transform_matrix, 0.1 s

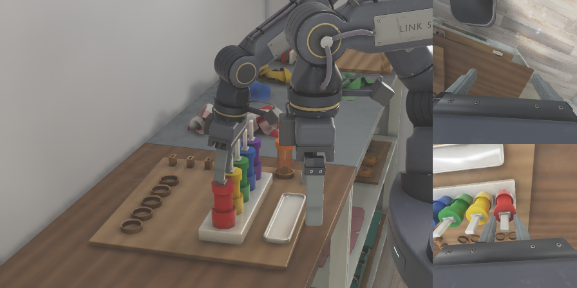R 514 -62 160, 14 -4 -99, 22 98 0, 33. L 361 381 325, 0 0 -100, 0 100 0, 110. Base. Camera 415 1267 758, 8 -92 -37, -100 -7 -2
right matrix: -0.965 0.219 0.145 0.514 0.216 0.976 -0.035 -0.062 -0.149 -0.003 -0.989 0.160; gripper: 0.033
left matrix: -1.000 0.000 -0.002 0.361 0.000 1.000 -0.002 0.381 0.002 -0.002 -1.000 0.325; gripper: 0.110
base: 0.000 0.000 0.000

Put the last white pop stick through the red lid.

right matrix: -0.965 0.219 0.146 0.514 0.217 0.976 -0.034 -0.061 -0.150 -0.001 -0.989 0.161; gripper: 0.034
left matrix: -1.000 0.000 -0.003 0.361 0.000 1.000 -0.001 0.381 0.003 -0.001 -1.000 0.325
